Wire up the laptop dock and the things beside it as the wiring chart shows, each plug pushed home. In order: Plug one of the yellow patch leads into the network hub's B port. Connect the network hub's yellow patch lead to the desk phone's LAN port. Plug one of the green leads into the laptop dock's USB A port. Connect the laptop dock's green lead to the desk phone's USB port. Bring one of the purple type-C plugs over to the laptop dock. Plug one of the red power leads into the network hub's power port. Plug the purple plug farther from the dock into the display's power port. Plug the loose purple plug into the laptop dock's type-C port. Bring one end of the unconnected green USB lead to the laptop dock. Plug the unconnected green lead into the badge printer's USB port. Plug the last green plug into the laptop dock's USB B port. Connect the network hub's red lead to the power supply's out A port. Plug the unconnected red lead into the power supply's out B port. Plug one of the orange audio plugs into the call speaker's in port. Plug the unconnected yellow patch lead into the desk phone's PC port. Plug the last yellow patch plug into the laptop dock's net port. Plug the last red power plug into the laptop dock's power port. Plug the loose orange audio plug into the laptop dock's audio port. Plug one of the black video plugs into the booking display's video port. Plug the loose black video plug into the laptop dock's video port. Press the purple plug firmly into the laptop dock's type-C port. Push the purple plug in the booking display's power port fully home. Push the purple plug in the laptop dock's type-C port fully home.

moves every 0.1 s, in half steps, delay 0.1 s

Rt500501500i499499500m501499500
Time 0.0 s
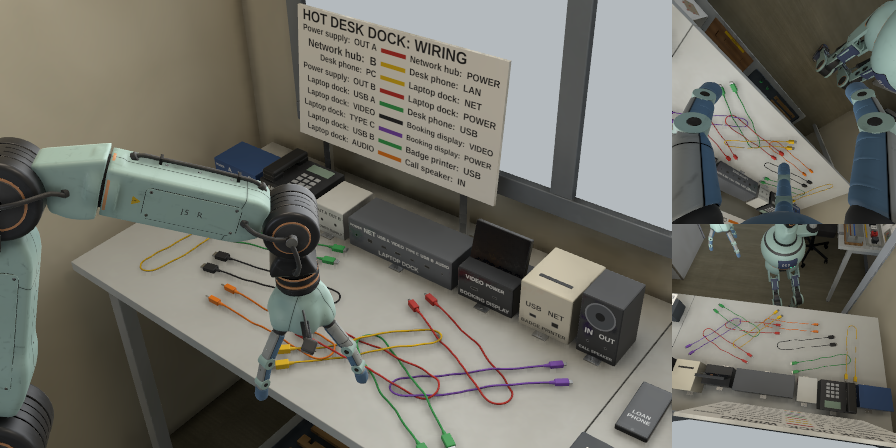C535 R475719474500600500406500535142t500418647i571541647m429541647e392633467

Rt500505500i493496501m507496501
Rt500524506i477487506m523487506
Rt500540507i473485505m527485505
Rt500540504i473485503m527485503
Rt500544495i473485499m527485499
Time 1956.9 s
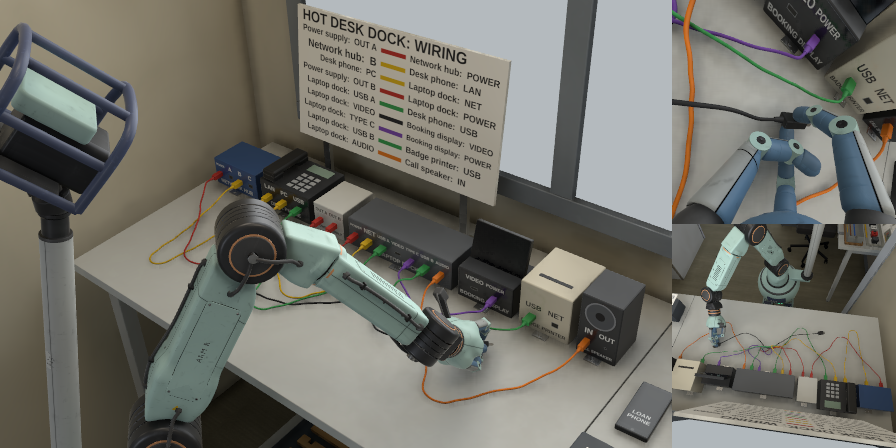C535 R546786548539569561588492454024t500528602i521509647m495508645e455687506

Ri488496501m495494502
Ri488495501m493493503
Ri488494499m494495503
Ri489493497m498499501
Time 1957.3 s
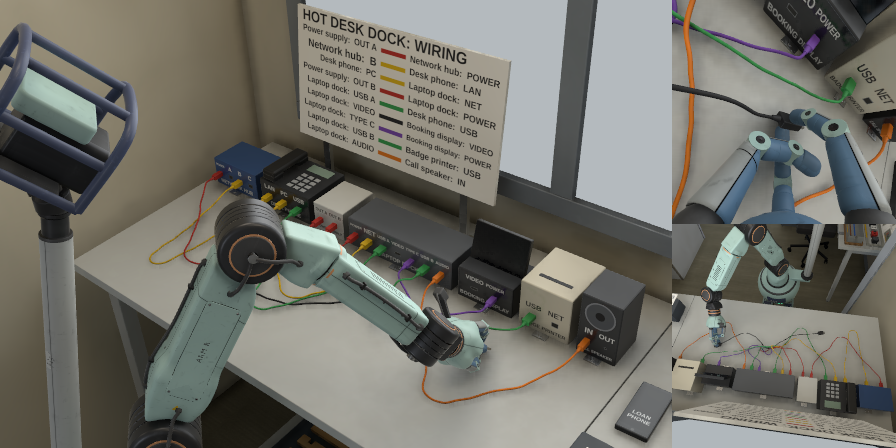C535 R546786548539569561588492454021t500529602i514507649m489502647e455687506

Ri494495496m504504499
Ri502499496m512509496
Ri512505499m518512492
hold
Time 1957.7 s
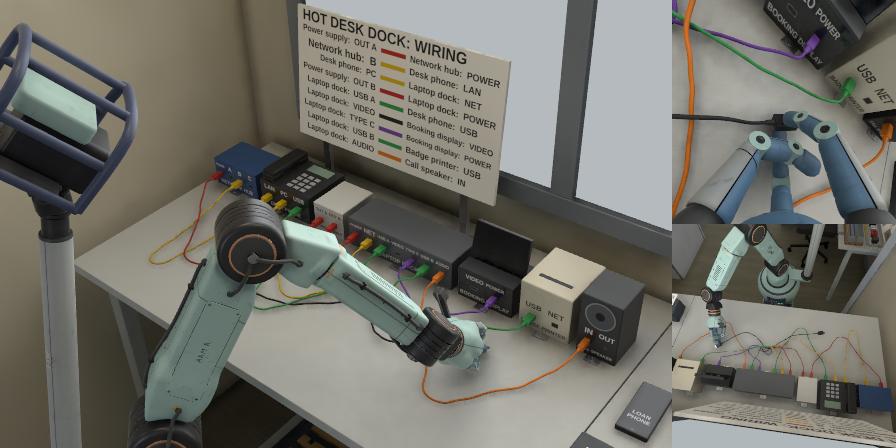C535 R546786548539569561588492454019t500528602i510502647m486504649e455687506

hold
hold
hold
Ri485499499m487484505
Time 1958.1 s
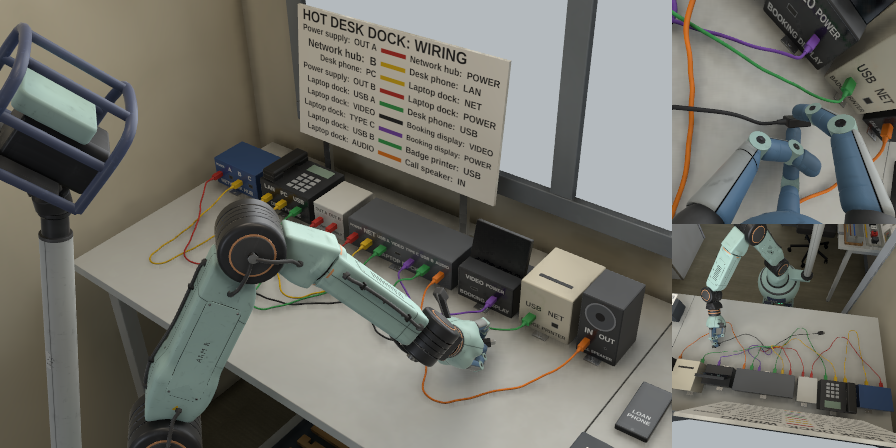C535 R546786548539569561588492454028t500529602i522507648m499514643e455687506

Ri482502497m489495503
Ri479503495m491501500
Ri485504494m499517497
Ri493502494m506519494
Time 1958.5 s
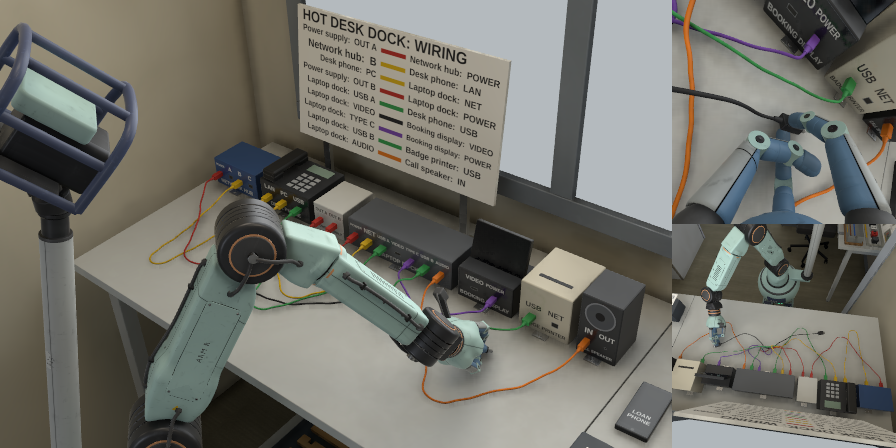C535 R546786548539569561588492454023t500529602i509509647m486508647e455687506

Ri503499496m515513491
Ri512497498m522499488
hold
hold
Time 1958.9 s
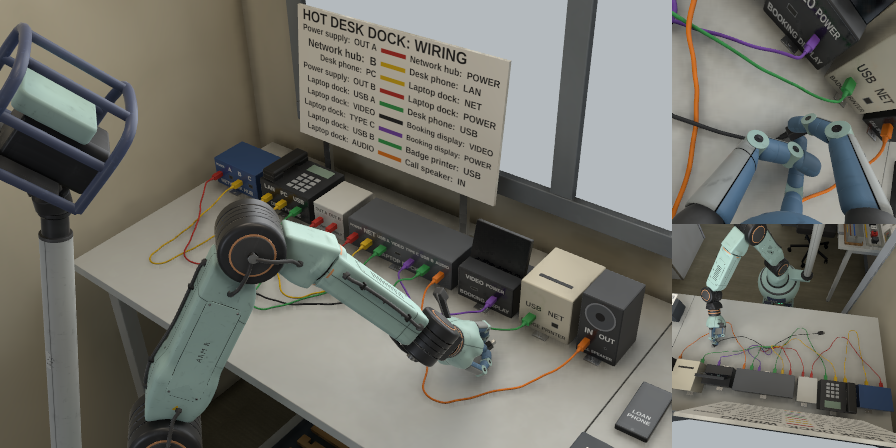C535 R546786548539569561588492454030t500529602i511508643m495527639e455687506

hold
hold
hold
R498500501496504500500
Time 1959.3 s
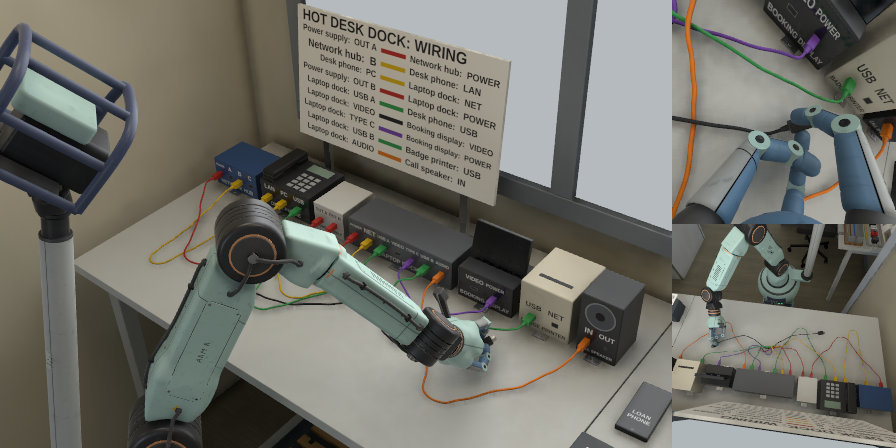C535 R546786548539569561588492454031t500529602i519506643m502523636e455687506

R497500502491508501500
R494498501488512500500
R494500501486514499500
R494498501484514500500
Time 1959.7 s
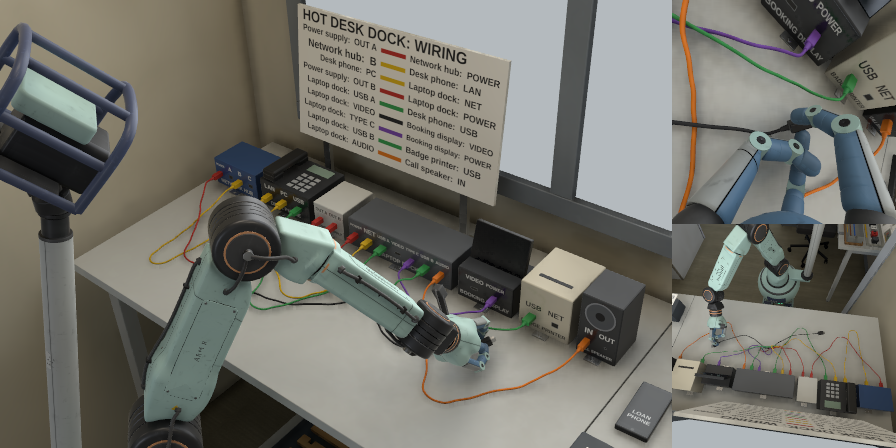C535 R545786548542572555586489449031t500528602i519506643m503523636e453685507

R492498502484514500500
R492498502483516498500
R492500502481518499500
R492500502482516501500
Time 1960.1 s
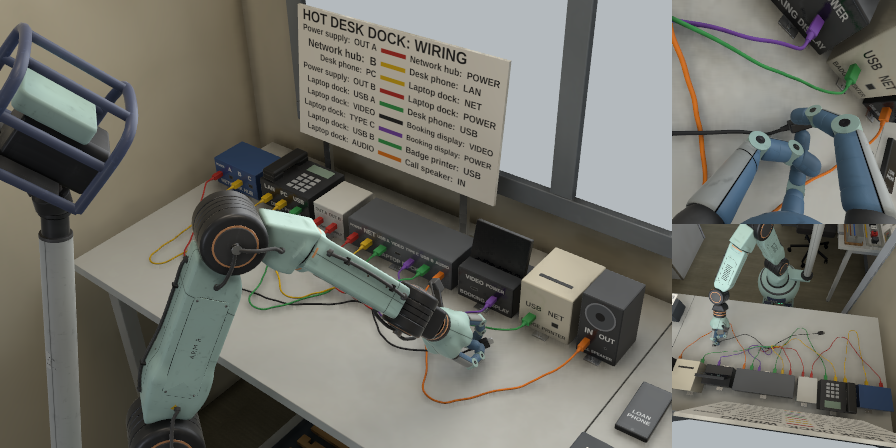C535 R544786548547578541579482442031t500529602i519506643m503523636e447683508

R494498501484516500500
R494500501484516500500
R493500504484514500500
R495500503484514500500
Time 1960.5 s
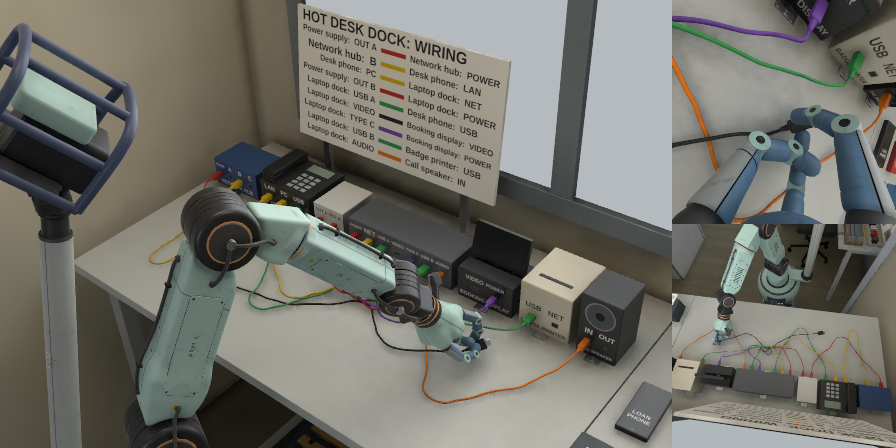C535 R542786548551583524572475436031t500528602i519506643m503523636e445683510

R494502501481518499500
R494502501478520499500
R497500502478520499500
R497500502477520500500
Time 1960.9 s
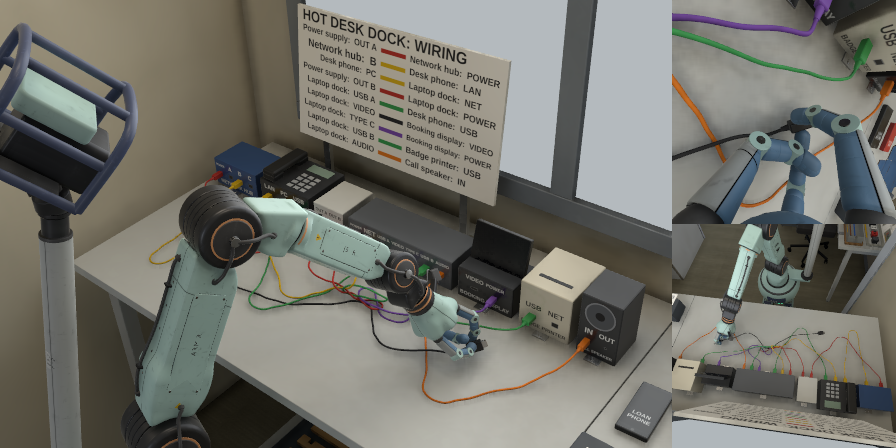C535 R541787548553585506564465431031t500529602i519506643m503523636e444683512

R497502502477518500500
R497504502477518500500
R497504502475518501500
R497504502475518501500
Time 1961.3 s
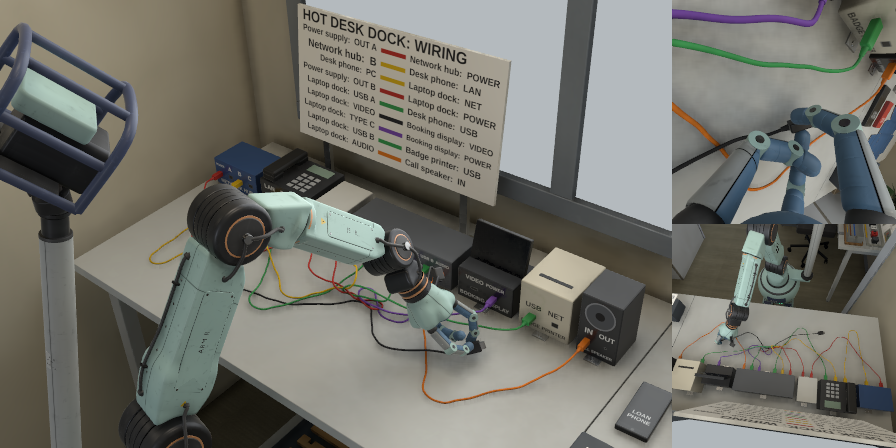C535 R540787547552584484554453430031t500529602i519506643m503523636e447686517

R497506502475516501500
R497506502476516502500
R498506504476516502500
R498506504478514501500
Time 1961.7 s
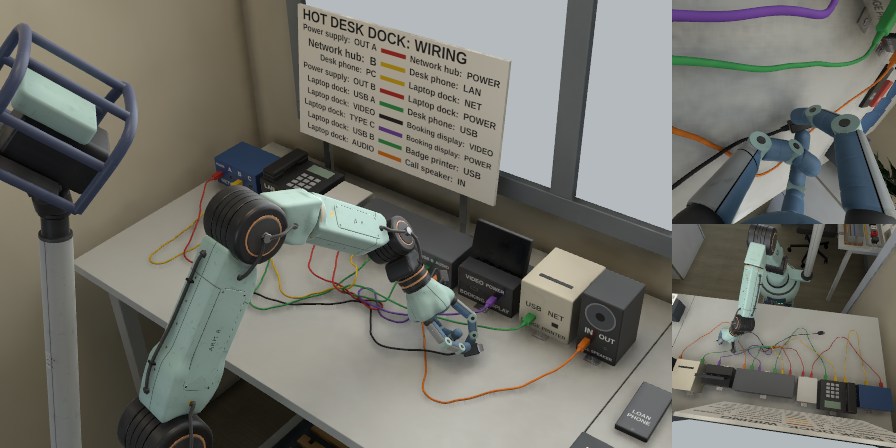C535 R539788547547579462546441434031t500528602i519506643m503523636e452692524

R498506501478514501500
R498506501479514503500
R499506503479512503500
R498506501480510502500
